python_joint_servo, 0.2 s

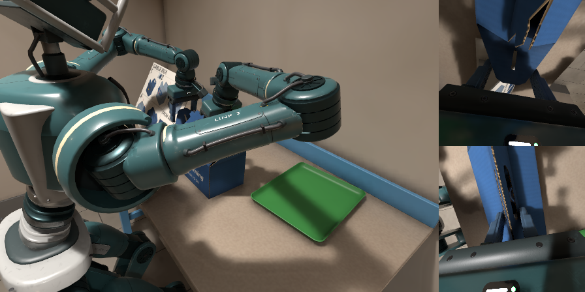R joints 112 37 -101 114 111 -65 -12, 393 -44 179, 3 35 -94, 100 -8 0, 30. L joints 113 35 -105 111 104 -94 -22, 407 155 164, 0 21 -98, -100 7 1, 70. Torso joints 305. Base. Camera -58 -593 536, 57 66 -49, 77 -64 3
right.servo_j([1.951, 0.647, -1.763, 1.997, 1.935, -1.139, -0.201])
right.gripper.move(0.030)
left.servo_j([1.977, 0.606, -1.830, 1.929, 1.808, -1.638, -0.386])
left.gripper.move(0.070)
torso.move(0.305)
base.move(0.000, 0.000, 0.000)

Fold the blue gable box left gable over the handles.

right.servo_j([1.931, 0.647, -1.776, 2.005, 1.908, -1.121, -0.195])
right.gripper.move(0.024)
left.servo_j([1.977, 0.594, -1.825, 1.924, 1.813, -1.640, -0.379])
